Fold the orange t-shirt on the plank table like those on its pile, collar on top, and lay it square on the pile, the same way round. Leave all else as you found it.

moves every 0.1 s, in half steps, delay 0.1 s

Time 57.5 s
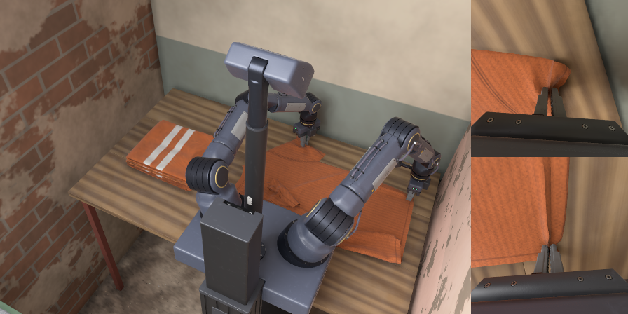C545 R671831523500600500544500590004e624718491 L575829596500600500585500553005e513740557

R495484493 L491464484498494499500
R495482493 L488462480498492499500
R495482493 L487462477499488502500
R492482489 L485460469499486502500
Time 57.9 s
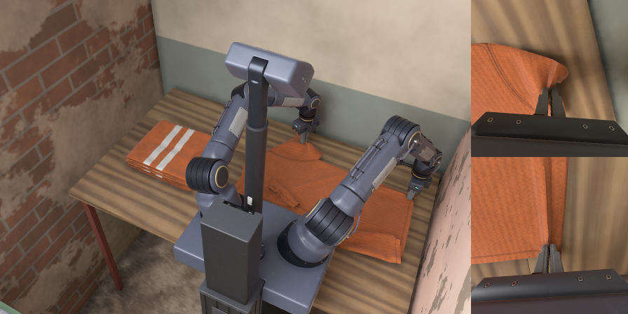C545 R671828522499600500544501590003e623715490 L573821593500600499582500558004e510732557

R492482485 L480458462500482500500
R490484481 L476458456500480500500
R488486480 L474462450500480500500
R488486480 L473466445500478500500
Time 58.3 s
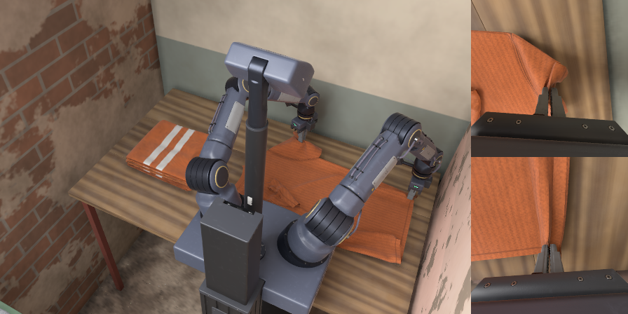C545 R669824519499600500544501590003e622711487 L569812585500600500573501568004e505721555

R489488478 L471472444498476499500
R487490477 L468476440498476499500
R486492475 L466480436500474500500
R486492475 L467484435499474502500e477462479
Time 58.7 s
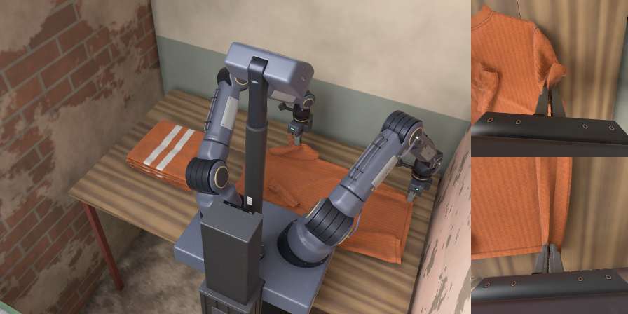C545 R667822515499600500544501590003e621707485 L563806573500600499560500580004e498708550

R488496476 L469488438499476502500e480468482
R489498478 L470496441500476500500
R488498480 L472502446500476500500
R489500483 L475506453498478499500
